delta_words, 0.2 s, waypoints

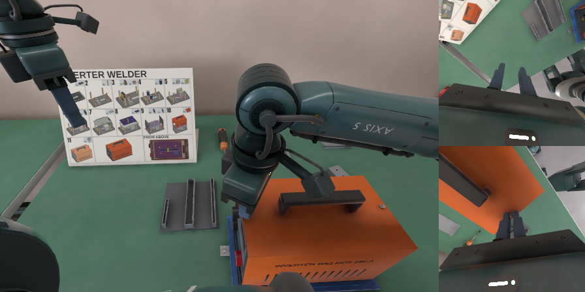R 49 316 198, 0 100 -1, -49 -1 -87, 7. L -262 199 312, 0 100 -1, 68 0 -74, 30. Base. Head 17 41. Camera 1296, 0 66 75, 100 0 0

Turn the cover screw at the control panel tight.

R down 1 cw 42 close 7 B500500500
